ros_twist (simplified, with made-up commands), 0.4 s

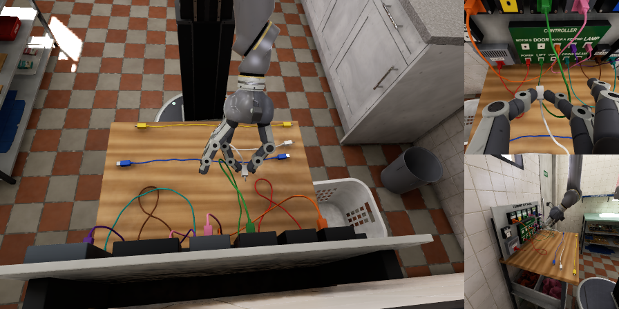R 597 14 997, 68 -10 -73, -16 -99 -2, 11, tips 0 -20 176, 30 95 176, 0 14 178, -30 95 177. Camera 862 -120 1565, -45 17 -88, 16 98 11

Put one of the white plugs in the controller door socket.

twist: {linear: {x: 0.195, y: -0.013, z: -0.047}, angular: {x: 0.01, y: 0.00, z: 0.00}}
gripper: {position: 0.000}
thumb: {thumb_x: 0.000, thumb_y: 0.023, thumb_z: -0.011}
index: {index_x: 0.000, index_y: 0.000, index_z: 0.000}
middle: {middle_x: 0.000, middle_y: -0.027, middle_z: -0.016}
ring: {ring_x: 0.000, ring_y: 0.000, ring_z: 0.000}
